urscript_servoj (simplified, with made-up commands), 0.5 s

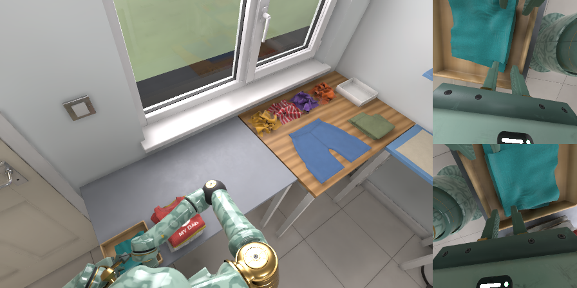R joints 77 17 -95 117 -157 106 163, 359 -4 51, 13 6 -99, 99 -8 12, 24. L joints 62 43 -81 130 -155 95 140, 360 101 48, 10 -24 -96, -99 7 -12, 24. Torso joints 276. Base. Camera 68 -67 1049, 48 -38 -79, -56 -83 5
right: servoj([1.3392, 0.2950, -1.6628, 2.0481, -2.7388, 1.8539, 2.8389])
right: rq_move(200)
left: servoj([1.0832, 0.7556, -1.4092, 2.2682, -2.7023, 1.6527, 2.4479])
left: rq_move(198)
set_torso([0.276])
set_base([0.000, 0.000, 0.0000])

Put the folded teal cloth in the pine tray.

right: servoj([1.4233, 0.2933, -1.5755, 2.1199, -2.6233, 1.9572, 2.8236])
right: rq_move(152)
left: servoj([1.1993, 0.7574, -1.3564, 2.3474, -2.5614, 1.7733, 2.4597])
left: rq_move(150)
